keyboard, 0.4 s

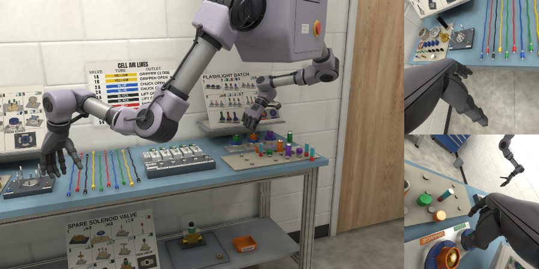R 221 440 1543, -30 95 8, -51 -9 -86, 32, tips 15 14 124, 23 78 125, 5 43 74, -11 40 65, -27 38 59. L -430 381 963, 32 93 -19, 77 -37 -51, 96, tips 15 12 123, 26 -105 124, 5 -106 125, -16 -106 122, -40 -102 103. Base. Camera 1402, -1 28 96, 100 3 0

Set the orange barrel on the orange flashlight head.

R> d90 r4 s37 k3 e5 l11 x1
